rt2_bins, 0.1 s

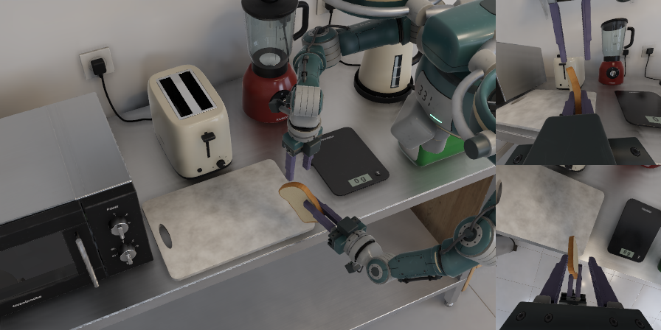R 379 -105 194, -1 -11 -99, -97 -24 4, 40. L 366 -58 118, 24 -97 0, -97 -24 3, 9. Camera 828 695 1185, -26 -63 -73, -91 40 -3

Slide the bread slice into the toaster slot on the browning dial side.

0 128 128 128 128 128 128 128 128 128 128 128 128 128 225
